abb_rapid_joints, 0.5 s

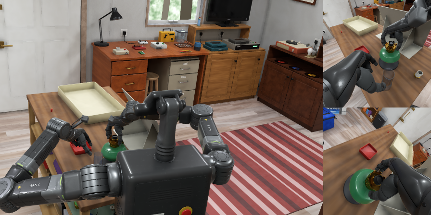R joints 99 16 -95 86 -112 63 -126, 553 38 154, 0 1 -100, 92 39 0, 62, tips 13 9 124, 24 85 125, 6 86 125, -9 40 58, -22 40 52. L joints 46 57 -28 121 77 -71 49, 437 174 190, -9 -53 -84, -98 17 0, 38, tips 15 -10 124, 15 -83 126, 6 -44 74, -10 -41 66, -22 -39 60. Torso joints 305. Base. Camera -918 391 1049, 84 -33 -42, -32 -94 10
T_ROB_R: MoveAbsJ [98.6,16.0,-94.9,86.0,-112.4,63.0,-125.6], vmax, fine, tool0;
T_ROB_R: g_MoveTo 61.7;
T_ROB_R: Set_thumb [13.4,8.5,124.3];
T_ROB_R: Set_index [23.8,84.8,125.3];
T_ROB_R: Set_middle [5.8,85.7,125.4];
T_ROB_R: Set_ring [-9.5,40.0,57.9];
T_ROB_R: Set_little [-21.7,40.3,52.2];
T_ROB_L: MoveAbsJ [45.8,57.2,-27.9,121.3,77.2,-71.1,49.3], vmax, fine, tool0;
T_ROB_L: g_MoveTo 38.1;
T_ROB_L: Set_thumb [14.9,-10.3,124.5];
T_ROB_L: Set_index [15.3,-83.0,125.6];
T_ROB_L: Set_middle [6.4,-43.8,74.1];
T_ROB_L: Set_ring [-9.7,-40.5,66.1];
T_ROB_L: Set_little [-21.7,-39.0,59.9];
Set_torso [305.4];
Set_base [0.0,0.0,0.0];

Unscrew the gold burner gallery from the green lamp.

T_ROB_R: MoveAbsJ [100.6,0.9,-97.8,74.4,-115.7,92.7,-78.0], vmax, fine, tool0;
T_ROB_R: g_MoveTo 64.8;
T_ROB_R: Set_thumb [15.2,8.2,124.2];
T_ROB_R: Set_index [23.8,85.5,125.3];
T_ROB_R: Set_middle [5.8,85.9,125.4];
T_ROB_R: Set_ring [-9.5,40.0,64.9];
T_ROB_R: Set_little [-21.2,39.3,58.8];
T_ROB_L: MoveAbsJ [45.8,57.1,-28.0,121.3,77.1,-71.2,49.4], vmax, fine, tool0;
T_ROB_L: g_MoveTo 38.0;
T_ROB_L: Set_thumb [14.9,-10.1,124.5];
T_ROB_L: Set_index [15.2,-83.5,125.6];
T_ROB_L: Set_middle [6.4,-43.6,73.7];
T_ROB_L: Set_ring [-9.7,-40.5,65.9];
T_ROB_L: Set_little [-21.5,-39.1,59.4];
Set_base [0.2,0.0,0.0];
